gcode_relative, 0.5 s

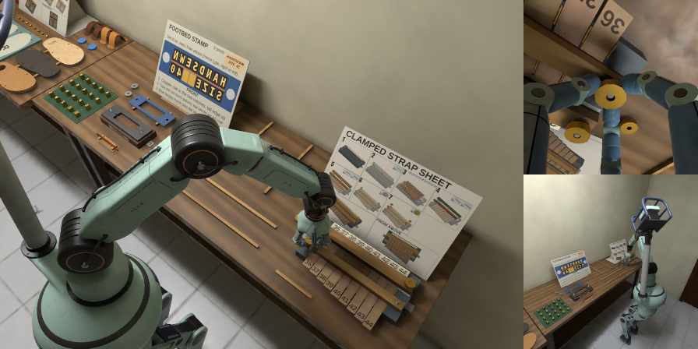R 423 -347 885, 0 0 -100, -8 100 -1, 23, tips 0 -20 146, 17 9 145, -17 10 146. Base. Camera -120 -605 1954, 47 39 -79, 64 -77 0

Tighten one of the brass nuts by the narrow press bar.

G91 G1 X0.0 Y0.0 Z0.0 A0.6 B-0.1 C-63.5 S8.4
M100 (thumb) 0.0 1.0 -0.8
M100 (index) -1.0 -0.5 -0.4
M100 (middle) 1.6 -0.8 -0.9
